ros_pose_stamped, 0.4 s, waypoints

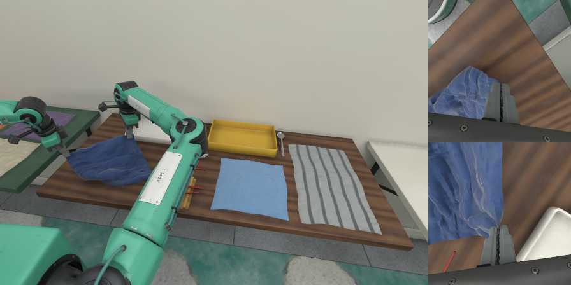R 702 -20 115, -1 17 -99, 79 60 10, 2. L 555 170 116, 16 -6 -99, 80 60 10, 2. Base. Camera -41 -431 698, 78 4 -62, 8 -100 4
right_pose: {position: {x: 0.7024, y: -0.0197, z: 0.1149}, orientation: {x: -0.441, y: -0.894, z: -0.075, w: 0.041}}
right_gripper: {position: 0.0020}
left_pose: {position: {x: 0.5552, y: 0.1704, z: 0.1159}, orientation: {x: 0.449, y: 0.890, z: 0.011, w: 0.085}}
left_gripper: {position: 0.0016}
base: {forward: 0.0000, left: 0.0000, turn_left: 0.000}

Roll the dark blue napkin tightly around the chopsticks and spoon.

right_pose: {position: {x: 0.6880, y: -0.0288, z: 0.1498}, orientation: {x: -0.477, y: -0.870, z: -0.127, w: 0.024}}
right_gripper: {position: 0.0045}
left_pose: {position: {x: 0.5605, y: 0.1749, z: 0.1517}, orientation: {x: 0.493, y: 0.861, z: 0.044, w: 0.116}}
left_gripper: {position: 0.0001}
